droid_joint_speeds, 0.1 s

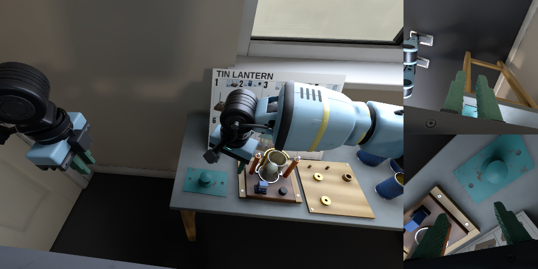R joints 112 19 -97 96 -98 82 -77, 485 -40 118, 1 0 -100, 42 91 0, 64. L joints 138 68 -112 130 92 -83 -26, 391 304 206, 0 1 -100, 100 7 0, 17. Torso joints 384. Base. Head 6 50. Camera 199 8 582, 64 7 -77, 11 -99 0

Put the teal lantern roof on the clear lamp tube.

[-0.18, -0.55, -0.13, -0.49, -0.09, -0.14, -0.92, 0.42, 0.00, 0.00, 0.00, 0.00, 0.00, 0.00, 0.00, 0.85, 0.000, 0.000, 0.000, 0.00, 0.00, 0.00]
